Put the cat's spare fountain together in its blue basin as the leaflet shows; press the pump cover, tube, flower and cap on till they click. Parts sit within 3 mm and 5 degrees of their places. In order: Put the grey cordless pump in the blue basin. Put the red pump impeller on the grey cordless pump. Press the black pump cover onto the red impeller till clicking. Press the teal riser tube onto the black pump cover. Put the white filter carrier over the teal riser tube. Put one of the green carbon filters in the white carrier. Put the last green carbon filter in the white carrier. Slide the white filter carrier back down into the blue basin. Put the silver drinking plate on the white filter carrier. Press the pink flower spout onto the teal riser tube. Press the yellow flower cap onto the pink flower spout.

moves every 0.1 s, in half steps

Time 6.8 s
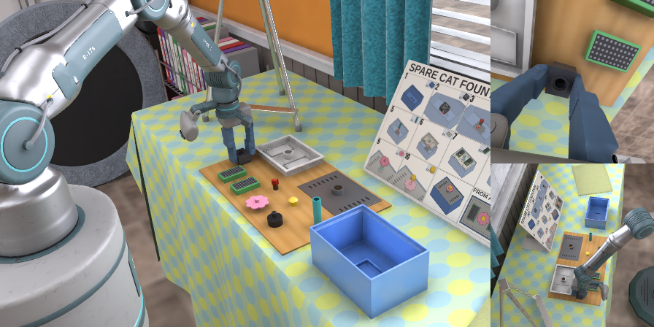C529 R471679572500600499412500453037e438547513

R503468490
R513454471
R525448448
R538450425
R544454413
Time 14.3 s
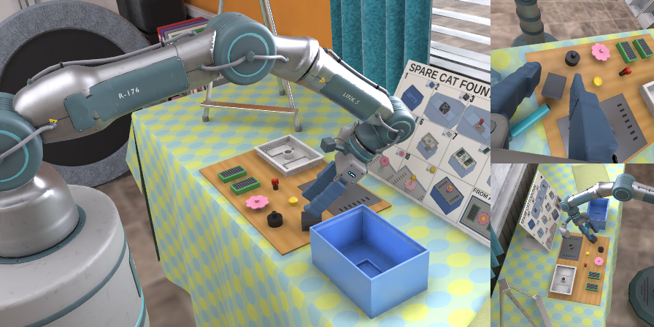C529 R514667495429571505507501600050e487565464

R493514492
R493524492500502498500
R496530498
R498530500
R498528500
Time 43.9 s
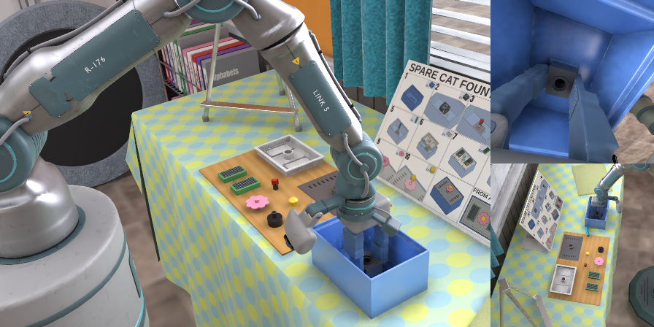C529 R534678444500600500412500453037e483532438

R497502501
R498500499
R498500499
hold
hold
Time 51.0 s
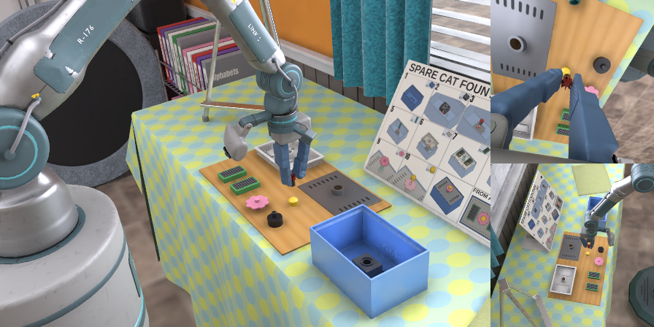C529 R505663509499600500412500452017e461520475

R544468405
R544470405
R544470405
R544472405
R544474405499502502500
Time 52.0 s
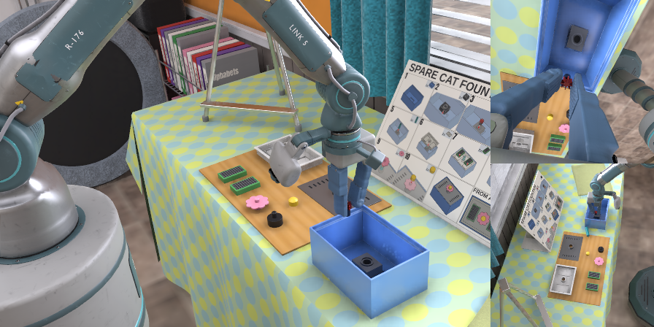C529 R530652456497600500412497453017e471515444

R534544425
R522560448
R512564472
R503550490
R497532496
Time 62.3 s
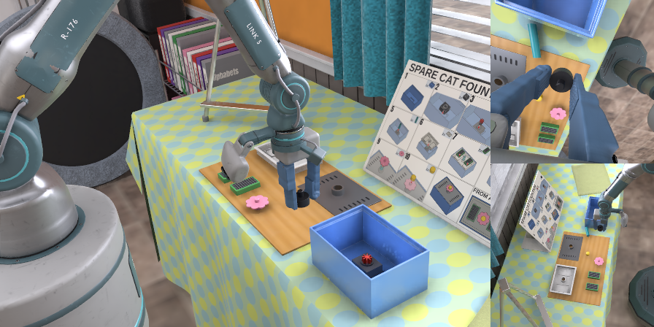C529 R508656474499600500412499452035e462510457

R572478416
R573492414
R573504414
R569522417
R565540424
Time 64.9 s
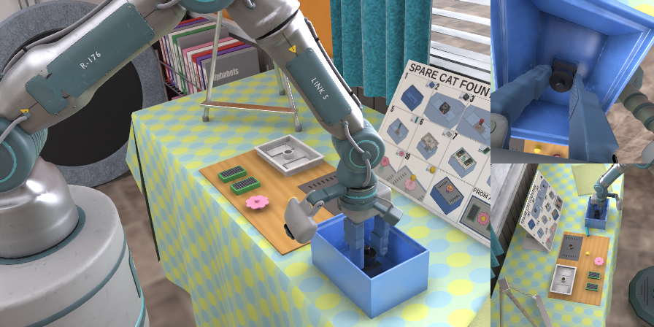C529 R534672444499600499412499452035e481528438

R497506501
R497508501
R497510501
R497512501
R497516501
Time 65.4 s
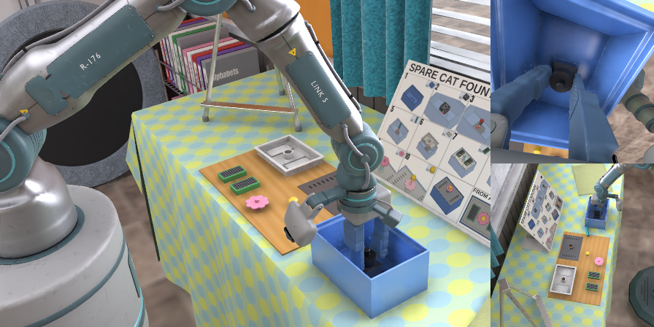C529 R534673444500600500412500452035e481529438

R497518501
hold
R497514501
R497510501
R497506501
R497502501
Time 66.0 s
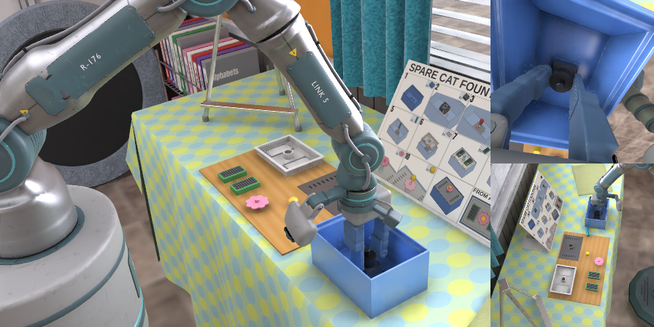C529 R534673444499600499412499452035e482530438

R497498501
hold
hold
R497498501500500500510
R497498501500500500508
hold
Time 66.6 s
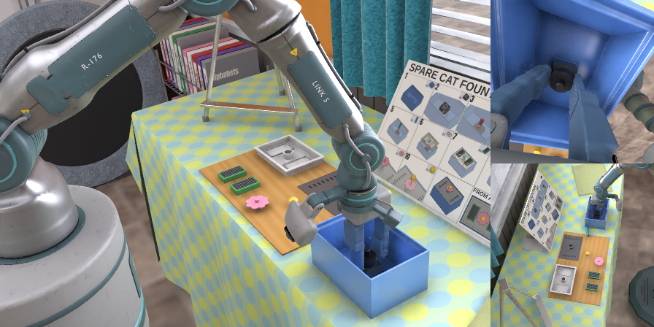C529 R534673444499600499412499453042e481529438

hold
R498496499
R496494498
R496486500
R496472500
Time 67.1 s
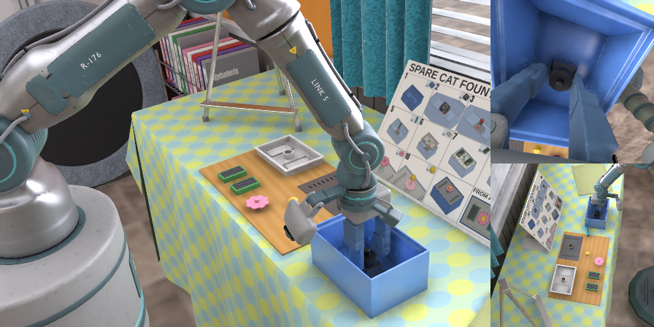C529 R534672443499600499412499452043e481529438

R495454504
R495436513500498500500
R495428531500494500500
R493430555500488500500
R489440577500484500488
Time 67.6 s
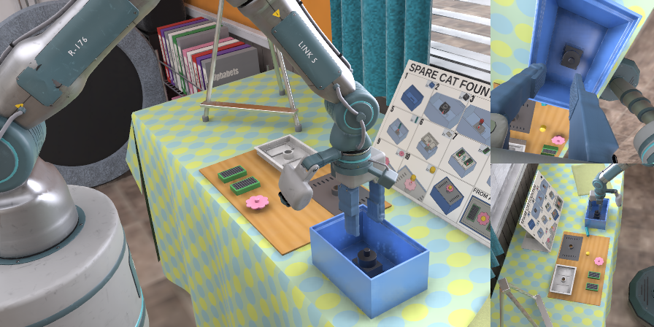C529 R533656452500600499415499447043e474518441

R488454591500482500500
R486470596500482500500
R487494590502482501500
R488520581502484501500
R490552561502484501500
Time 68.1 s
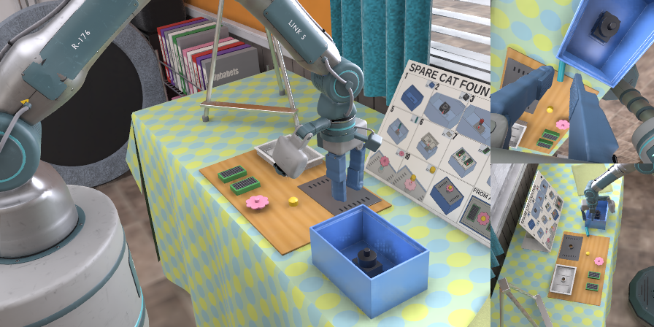C529 R530654475499600499424499435031e470517453

R493574543503484500500
R494578524501486498500
R496566510501490499500
R497546503
R497528500
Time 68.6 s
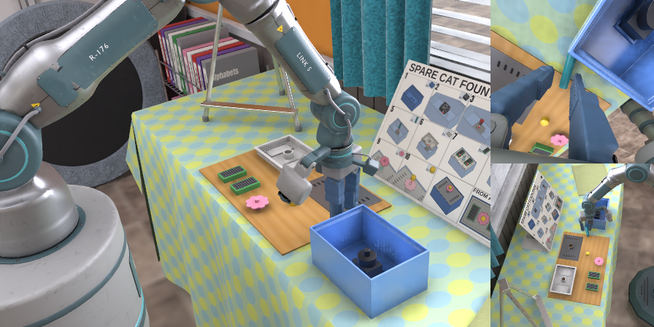C529 R530671479499600500431499428031e476530459

hold
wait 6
R499498499
hold
hold
hold
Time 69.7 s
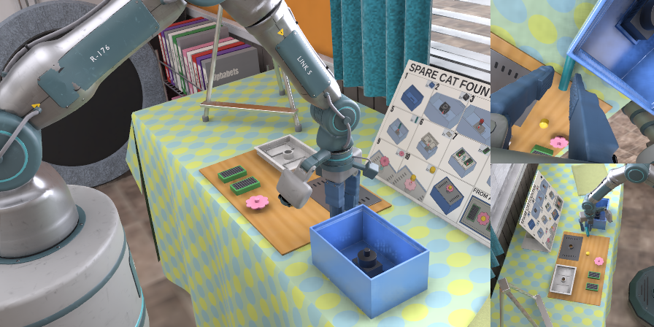C529 R530672479499600500431500428031e477531459

R497502497500498500500
R497510494500496500500
R499518496
R499524499
R497526500
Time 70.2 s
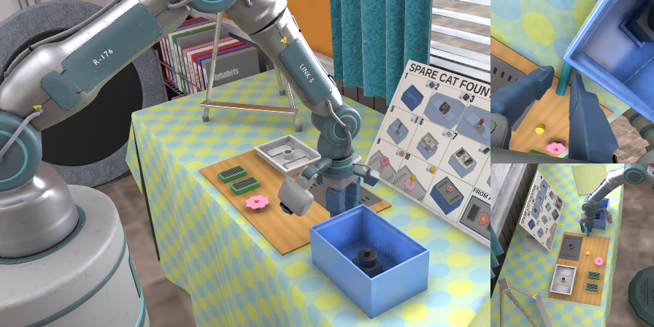C529 R529677479499600500432499427031e478534460

R497522500
R497516500
R499512501
R501508501
R501504501
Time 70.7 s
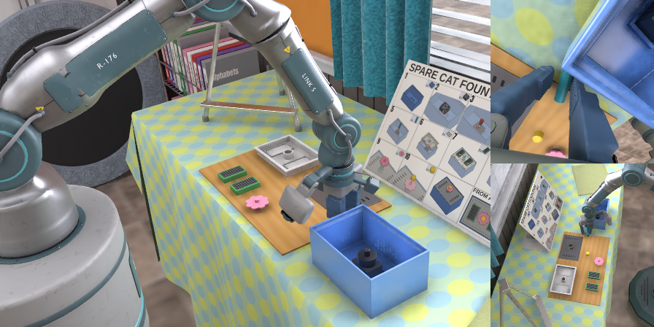C529 R530681479499600500432499427031e480537460

hold
hold
R497498500500500500469
R499498501
hold
hold
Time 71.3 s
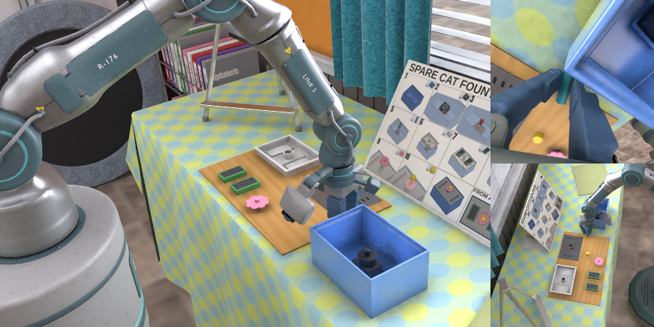C529 R530682479499600500432499427017e480538460

hold
hold
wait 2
R496484504
R491470511
R476466530499504499500
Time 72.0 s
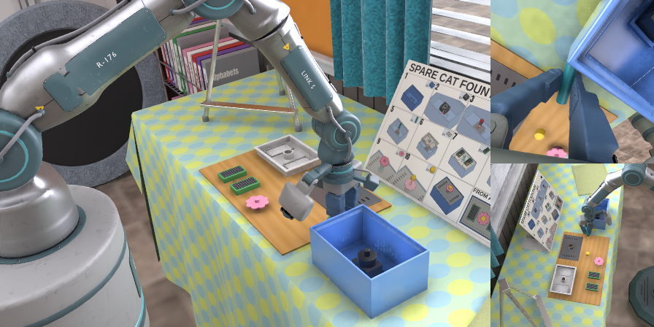C529 R529679480499600500432499427017e479536461

R460470551496510498500
R445474572494514497500
R437476587494518497500
R432482590496520496500
R433484590495520496500
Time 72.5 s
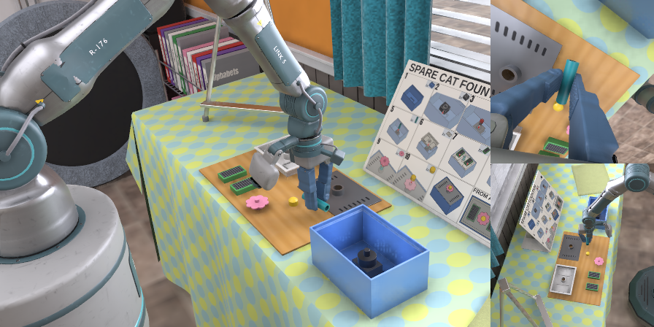C529 R516673499502600495422499437017e469529474

R432490589495520496500
R432498589495520496500
R438510579497518498500
R449522565497516498500
R468528539
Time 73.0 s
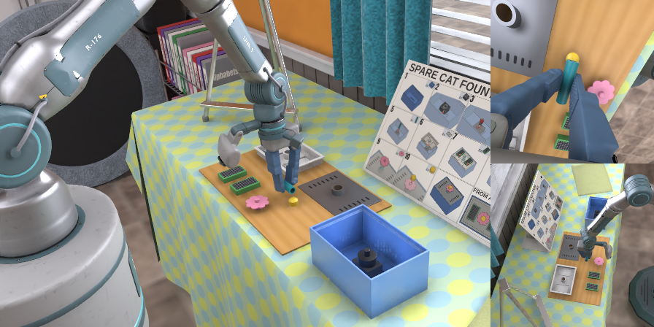C529 R500674521505599490413499451017e458531490

R483526518
R495514504502500501500
hold
R499498497
hold
hold
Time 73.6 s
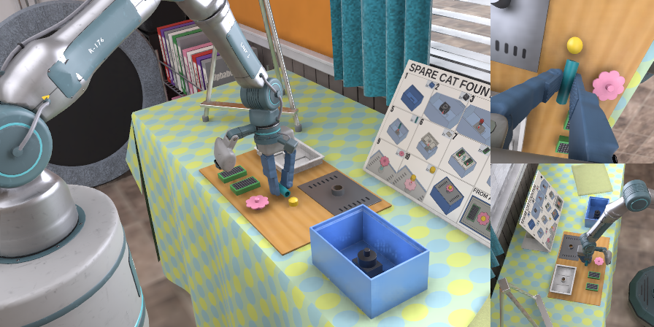C529 R498678523504599490412499452017e458535493

hold
R500498496
hold
R500498496
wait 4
R501500498499498497500
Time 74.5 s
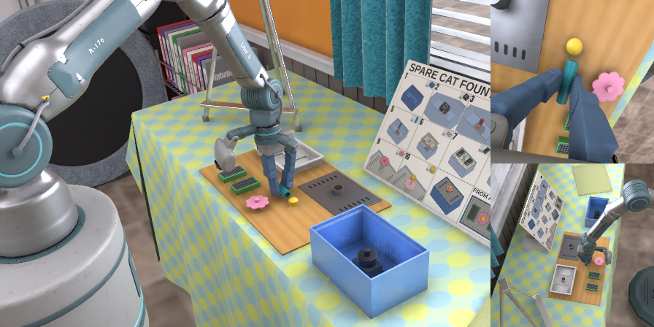C529 R498679523504599490412499452017e458535492

R501504498
R499506497
R499504497
R498502499
R498502499
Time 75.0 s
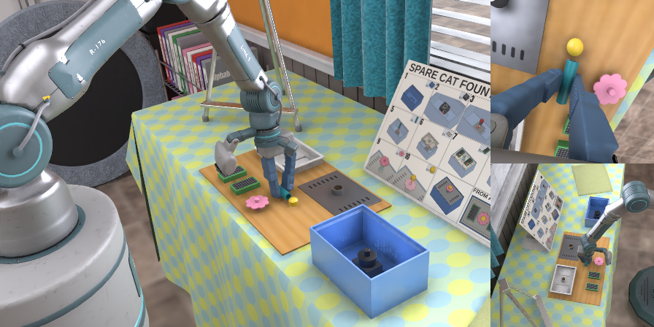C529 R498680523506599489413500451017e458536493

R499502497
R499504497
R499498497
hold
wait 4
R499498497500500500510
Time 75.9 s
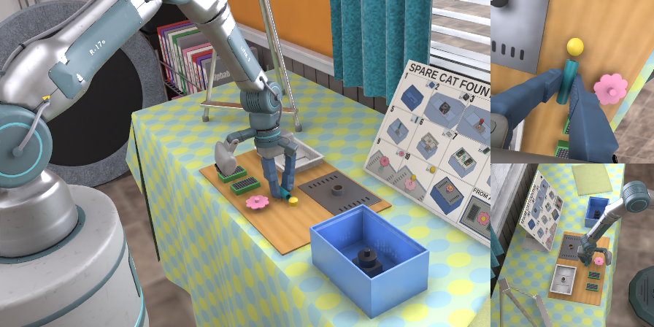C529 R498680523506599489413500451017e458536493

R499498497500500500506
hold
hold
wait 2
R499496497
R497492496
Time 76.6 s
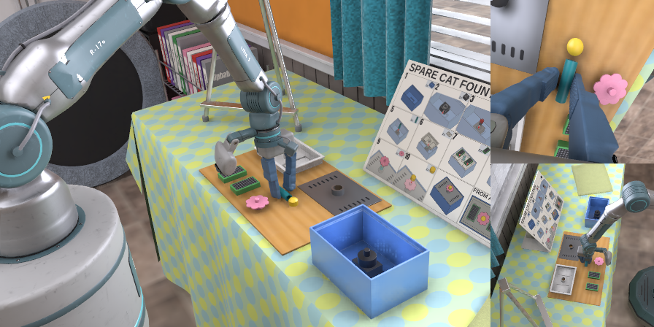C529 R498680523506599489413500451023e458536493

R496484498
R496474498
R498472499507500504500
R497476501519500511500
R499482502529500518500
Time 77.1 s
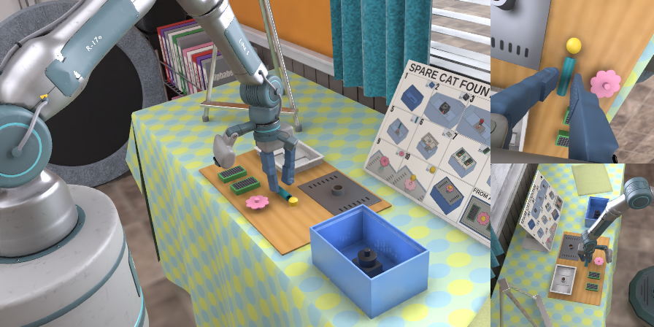C529 R497675523502600495413500452023e458531490

R499484502532498520500
R499482502533498518508
R497482501533500518500
R499482502533500518500
R500484500535500519500
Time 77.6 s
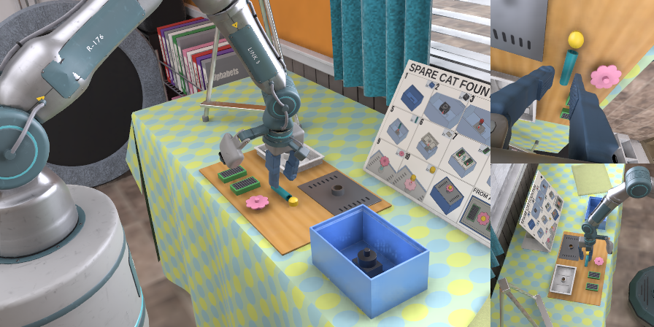C529 R497672524485596523413499450031e465529479

R499484497535500519500
R500486496535500519500
R500488496533500518500
R500494496533500518500
R500500496531500517500
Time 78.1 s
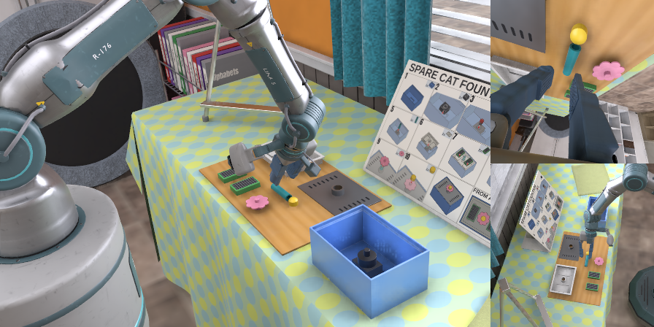C529 R497669523470581550413499450031e474534469

R501504498528500515500
R500504500519500511500
hold
hold
hold
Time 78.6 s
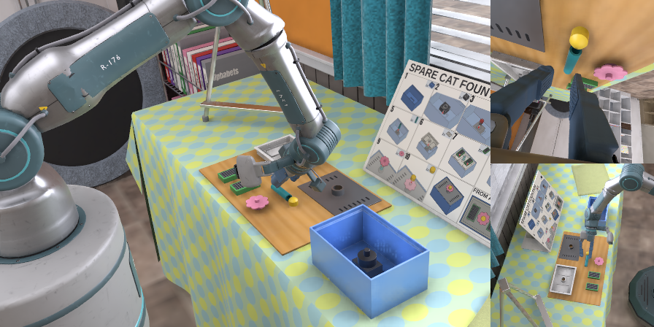C529 R497670523464571561414499450031e479540466

hold
hold
R496500500
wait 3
R497502501
R496510500
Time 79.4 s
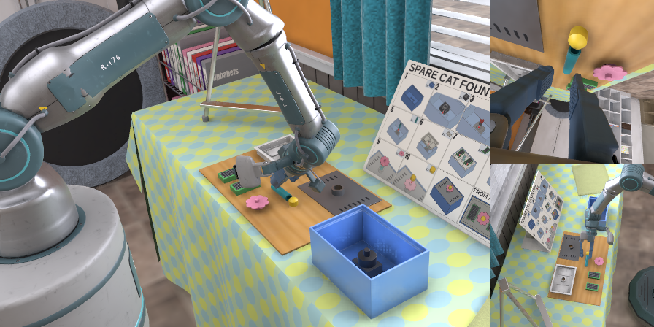C529 R497671523464571561414499450031e479541466

R496516500
R496520498503502499500
R498520499
R498520499500500500500
R498516499
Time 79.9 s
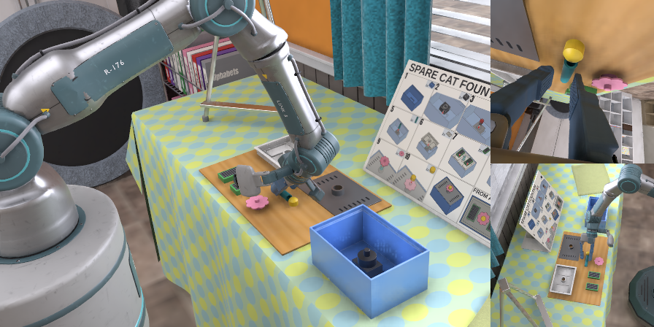C529 R497676523464570562413499450031e481545466

R500510500
R502506501
hold
hold
R497498501500500500469
